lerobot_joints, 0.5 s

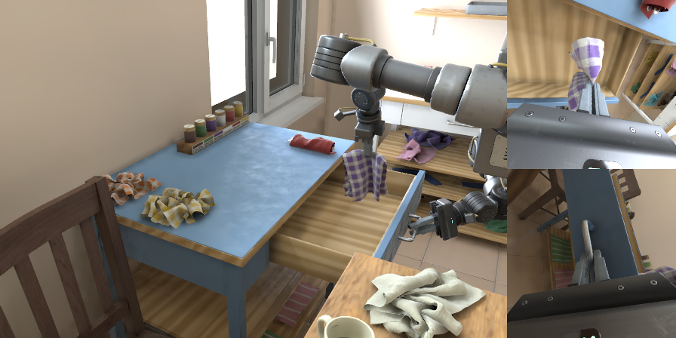R joints 9 26 -111 109 67 -11 -70, 255 -7 666, 74 62 -26, 33 0 94, 11. L joints 98 -1 -105 102 -56 1 13, 435 -89 851, 0 -31 -95, 0 -95 31, 3. Torso joints 654. Base. Camera 112 1179 1385, 45 -78 -43, -87 -50 -1
{"right_j1.pos": 8.9, "right_j2.pos": 26.2, "right_j3.pos": -110.7, "right_j4.pos": 109.2, "right_j5.pos": 66.8, "right_j6.pos": -11.3, "right_j7.pos": -70.2, "right_grip.pos": 10, "left_j1.pos": 97.9, "left_j2.pos": -0.6, "left_j3.pos": -104.5, "left_j4.pos": 102.1, "left_j5.pos": -56.4, "left_j6.pos": 0.6, "left_j7.pos": 13.3, "left_grip.pos": 3, "t1.pos": 654.4, "forward.pos": 0.0, "left.pos": 0.0, "turn_left.pos": 0.0}

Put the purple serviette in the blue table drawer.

{"right_j1.pos": 8.3, "right_j2.pos": 26.5, "right_j3.pos": -111.1, "right_j4.pos": 109.5, "right_j5.pos": 67.0, "right_j6.pos": -10.5, "right_j7.pos": -70.4, "right_grip.pos": 0, "left_j1.pos": 92.6, "left_j2.pos": -1.6, "left_j3.pos": -107.1, "left_j4.pos": 99.2, "left_j5.pos": -53.3, "left_j6.pos": -4.1, "left_j7.pos": 9.8, "left_grip.pos": 0, "t1.pos": 654.6, "forward.pos": 0.0, "left.pos": 0.0, "turn_left.pos": 0.0}
